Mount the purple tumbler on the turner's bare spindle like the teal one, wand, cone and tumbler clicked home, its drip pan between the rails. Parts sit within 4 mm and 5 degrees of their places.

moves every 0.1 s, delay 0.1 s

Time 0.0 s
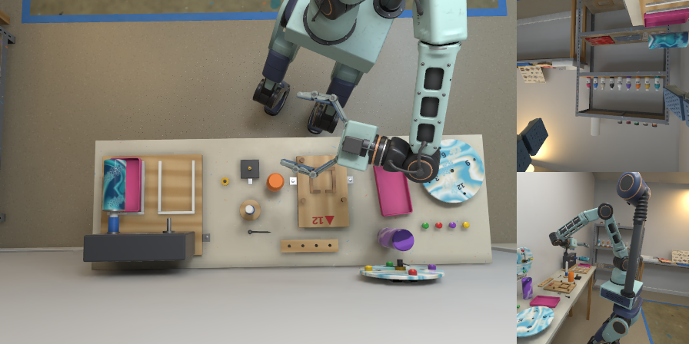C584 R519714295410529532476527407138e574647345

hold
R499502498497502499500
R496506495491506497460
R493511492484511494460
R490515489478514492460
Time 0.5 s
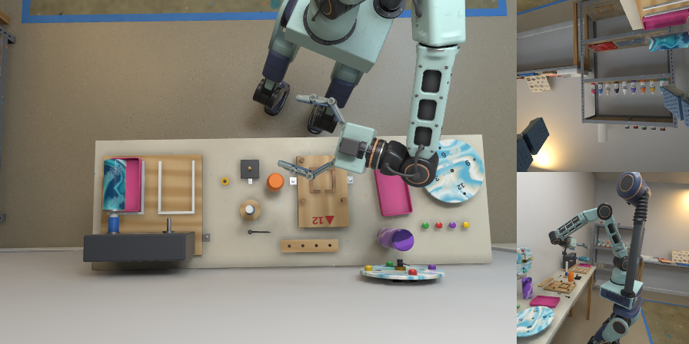C584 R518715294413534535471520406132e574647344

R489517486473517490460
R488518484471519489460
R488519482471521489460
R488519482471521489469
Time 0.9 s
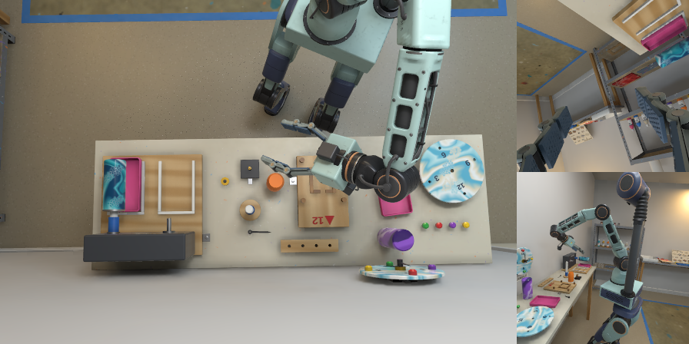C584 R513723287430560537446489416077e569647342

R489518482471521489500
R489517482471522489500
R489517480472522488500
R489517479473522488500
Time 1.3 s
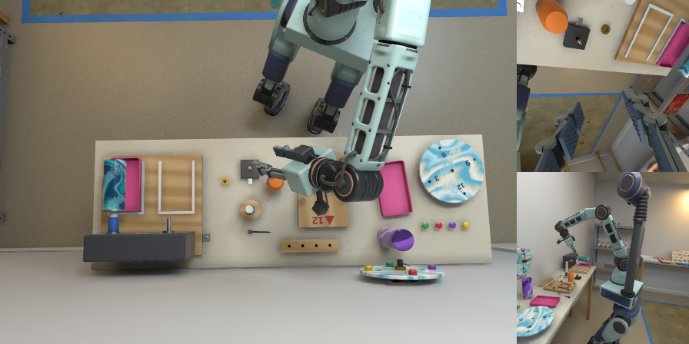C584 R508731279452584526419469449054e563646342

R489516480473523488500
R489515480473523488500
R489515480474524488500
R489515479474525488500
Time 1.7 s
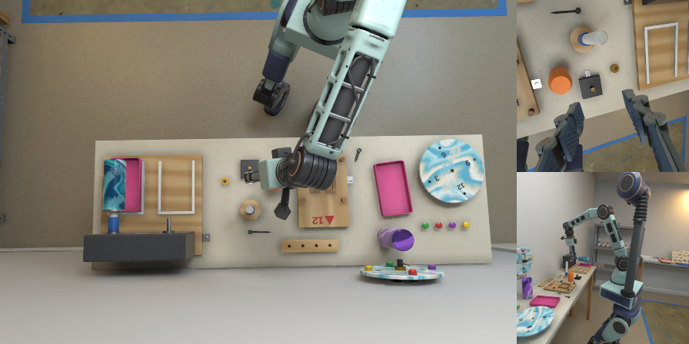C584 R503738270473596502404473494054e556645345

R490514480476523488500
R492513483479521489500
R494511488483517492500
R496508492488512495500
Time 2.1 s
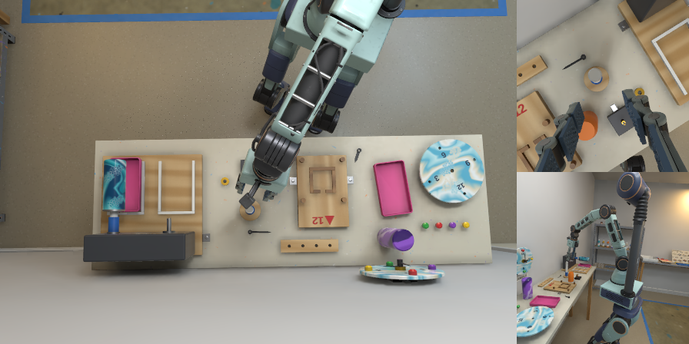C584 R499744262485596477406493533054e551643347

R499504496494506497500
R500502499498502499500
hold
hold
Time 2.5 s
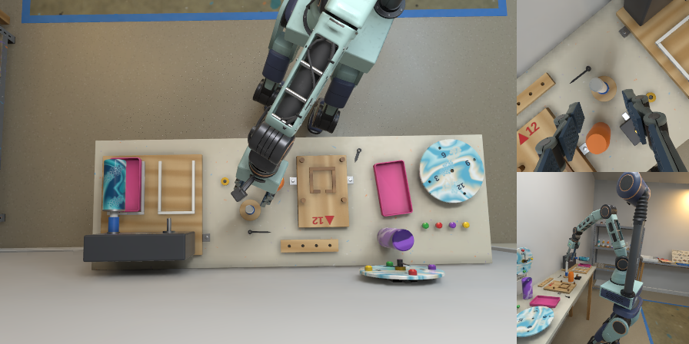C584 R498745261486594470409500541054e550643349

R500501499500500500500
R502508495
R503516492e503506486
R502522490
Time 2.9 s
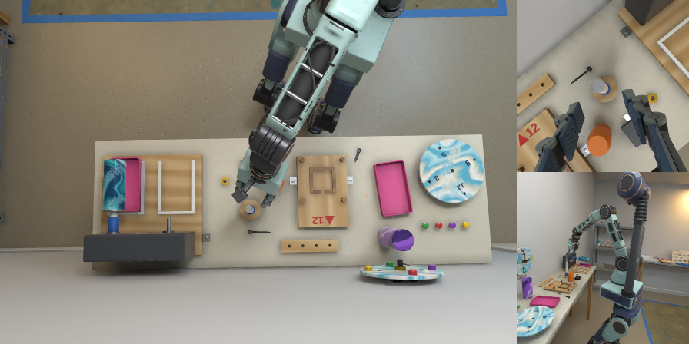C584 R499747259486594470409500541054e550643348

R499525490
R497526491
R496527492
R497526492
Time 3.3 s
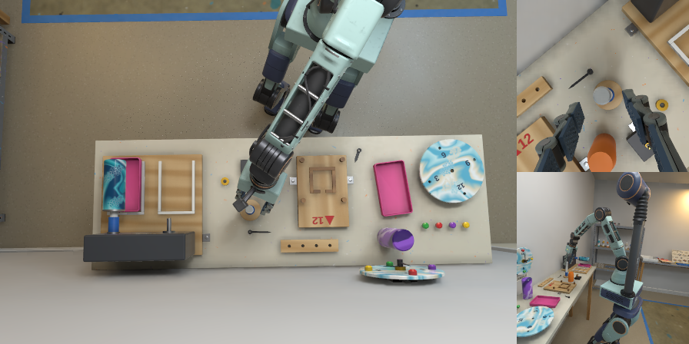C584 R498758255486594470409500542054e550647339

R497525493
R497520494
R498515496
R499507498
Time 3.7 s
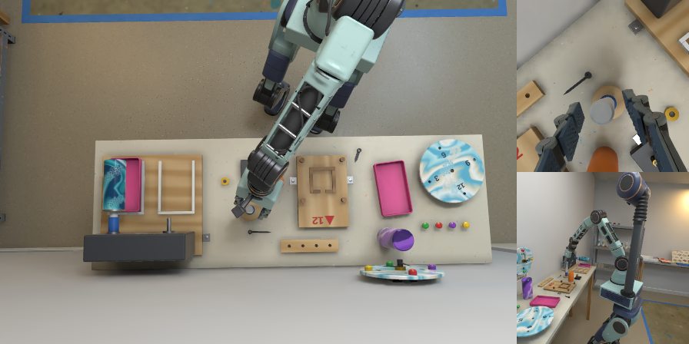C584 R497768252486594470409500542054e547652332

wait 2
R500500500
hold
R500500500500500500460
R500500500500500500460
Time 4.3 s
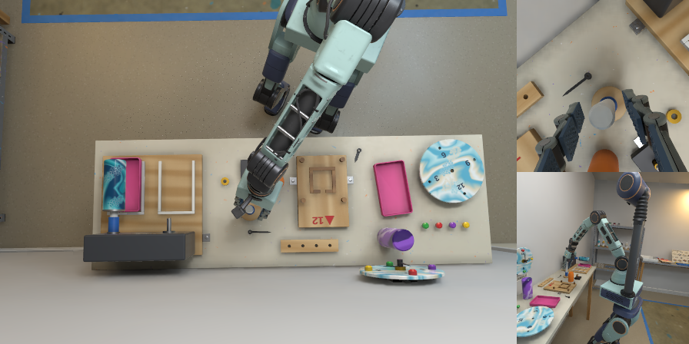C584 R497769252486594470409500541054e547653331

R500500500500500500460
R500500500500500500460
R500500500500500500467
hold
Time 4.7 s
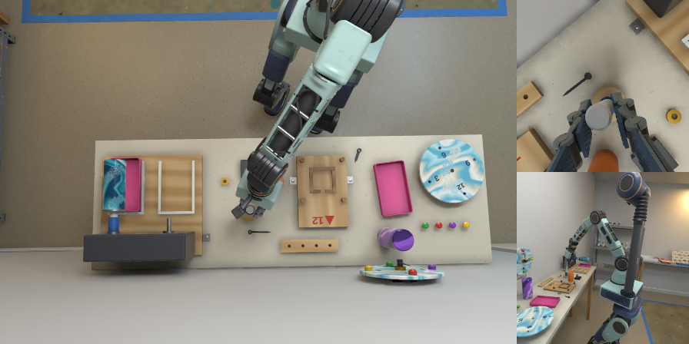C584 R497769252486594470409500541021e547653331

hold
hold
R500493500
R500482500
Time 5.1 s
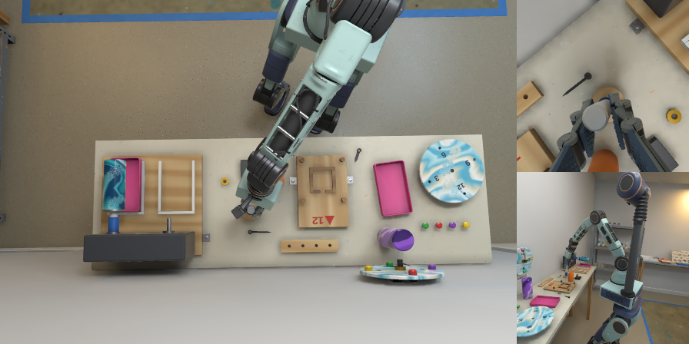C584 R497769252486594470409500541019e547653331

R500473500500501499500
R499470500499502498500
R493475501496506493500
R485484505492513485500
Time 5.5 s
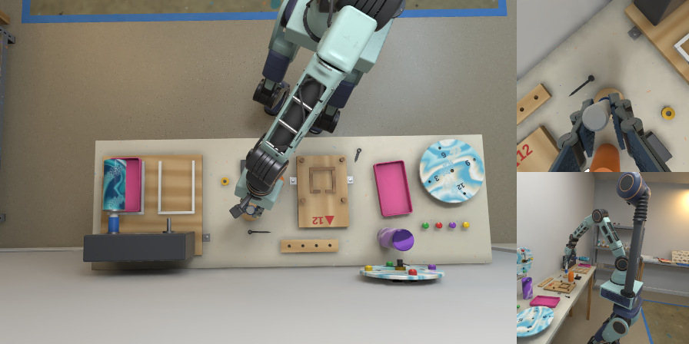C584 R497760252487594469410502543019e548650336

R476495509488519479500e472498510
R469503512486523476500
R465508515486525475500
R464510517486525474500
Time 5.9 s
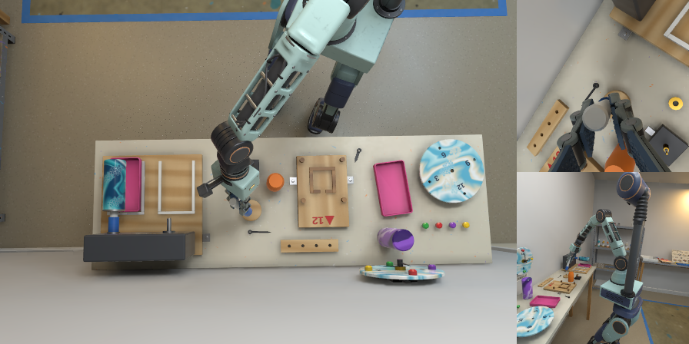C584 R488756255503590455428533561019e537649340

R464511518485525475500
R465511518485525476500
R467511519484525476500e463514505
R468511519484525476500
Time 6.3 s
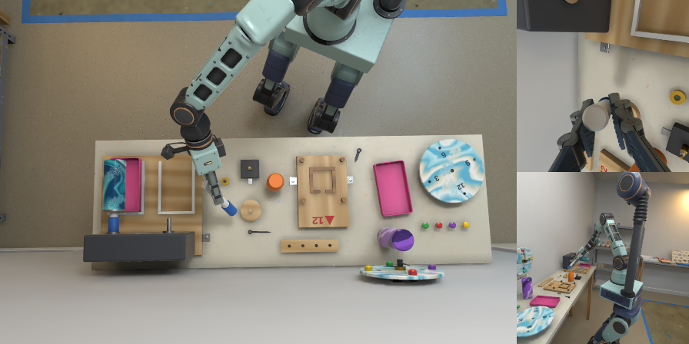C584 R472760263513573433472567569019e520653344

R468511519484525477500
R469510520483525478500
R470509518483525479500
R470509517484526479500
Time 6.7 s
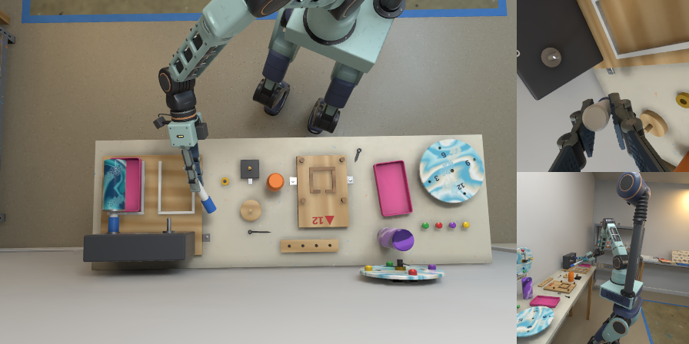C584 R459764271506550413522584550019e504660347

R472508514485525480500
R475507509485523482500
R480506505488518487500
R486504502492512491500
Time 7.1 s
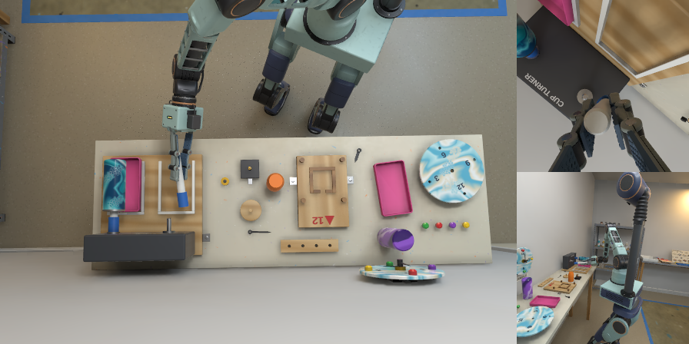C584 R446767277484528405559580514019e492669351

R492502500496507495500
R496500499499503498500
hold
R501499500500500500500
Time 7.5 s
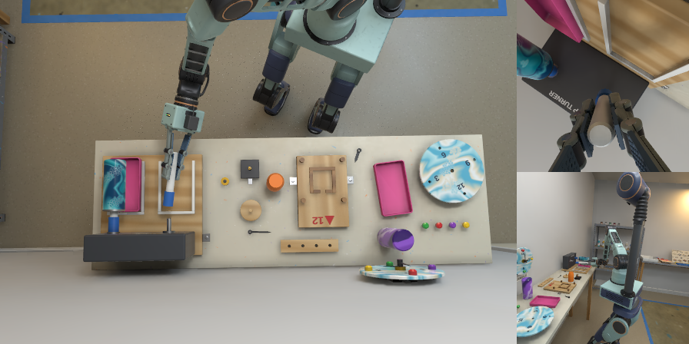C584 R442769278475522406567574500019e489672351

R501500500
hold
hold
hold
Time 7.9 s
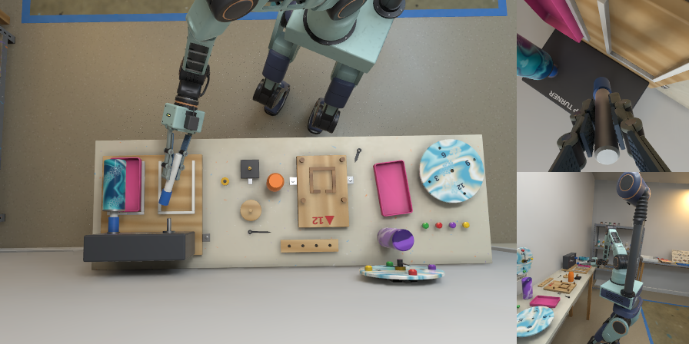C584 R442769278475523406567574500019e489672351

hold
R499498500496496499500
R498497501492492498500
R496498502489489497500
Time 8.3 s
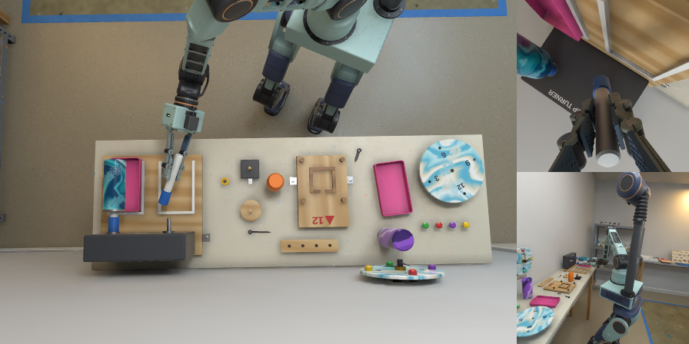C584 R442768278477521405567574500019e488673351

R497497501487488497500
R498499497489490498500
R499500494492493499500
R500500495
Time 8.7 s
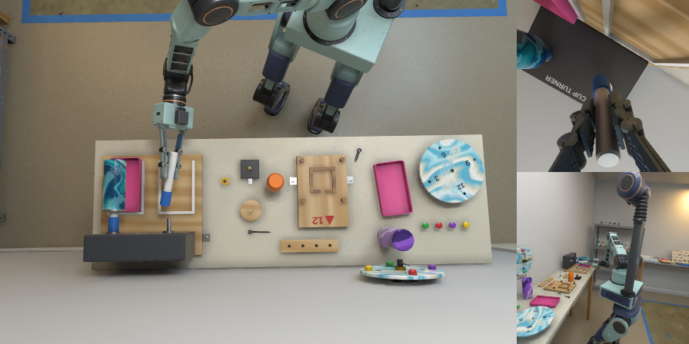C584 R440767278493505400570572499019e479684355

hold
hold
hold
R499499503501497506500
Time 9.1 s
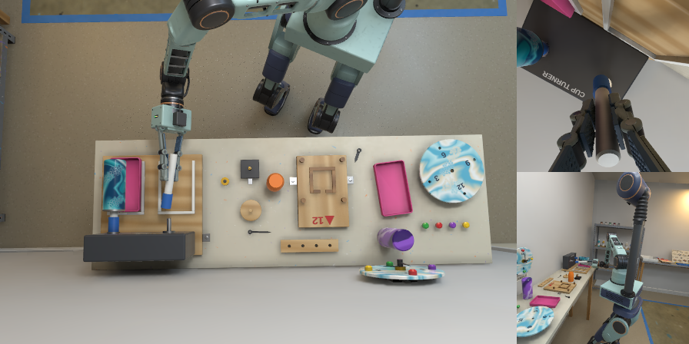C584 R440767277496502400570572498019e478687355

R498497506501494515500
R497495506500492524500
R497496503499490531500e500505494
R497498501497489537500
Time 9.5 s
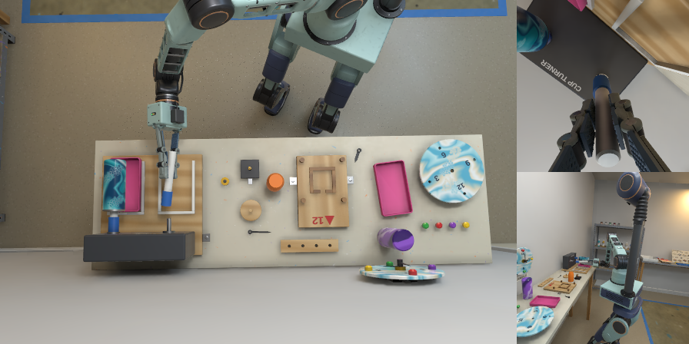C584 R440766279503503400553584504019e478687355

R497500499495490540500
R497501497494492537500
R498501495494494532500
R499501494496497523500
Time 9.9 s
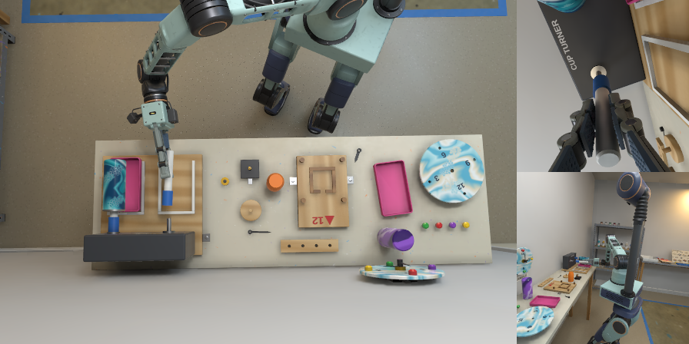C584 R438766279515503401499600503019e476692352

R500501494497498515500
R500500496499499508500
hold
hold
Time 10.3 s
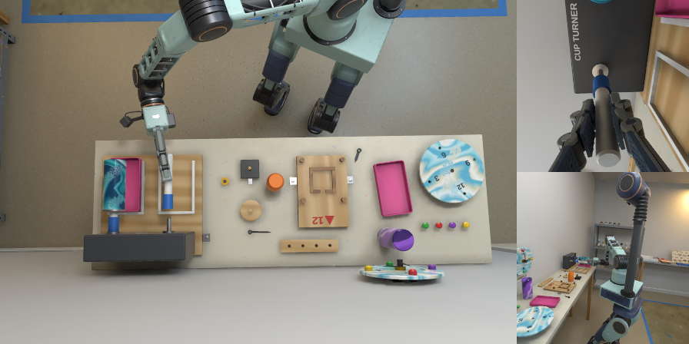C584 R438766276518503402474596499019e476693351

R501500492
R502500484500499500500
R503500483
R501500486
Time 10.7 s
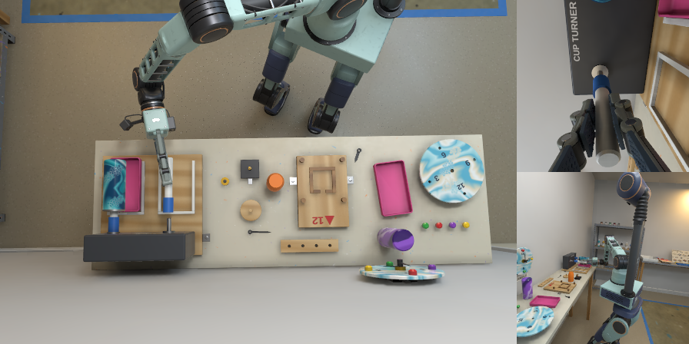C584 R439766273519504402473596499019e477694349

R500500486
R501500484
R501500482
R501500481e503505489
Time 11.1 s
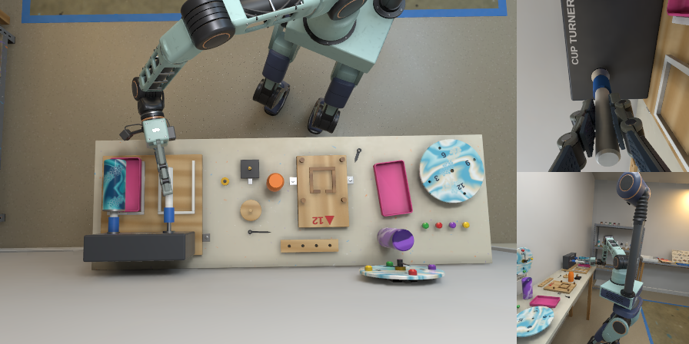C584 R439766266519504402473596499019e477695347

R500500482
R500499483
R501499480
R501499476
